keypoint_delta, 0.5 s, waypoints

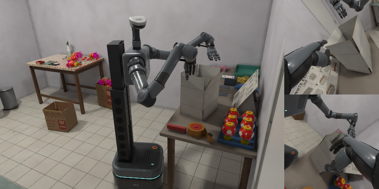R 271 450 1290, 4 99 13, 28 -13 95, 50, tips 17 14 123, 27 80 124, 6 80 124, -16 81 121. L 540 487 1695, 0 96 -27, 1 27 96, 50, tips 28 -82 92, 33 -143 96, 6 -153 102, -22 -144 97. Base. Camera 820, -2 40 91, 100 5 0

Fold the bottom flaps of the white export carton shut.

R503501498497502498500500506i500500500m500500500r500501500 L503502499500499495500501504t499500501i500500500m500501500r500501500
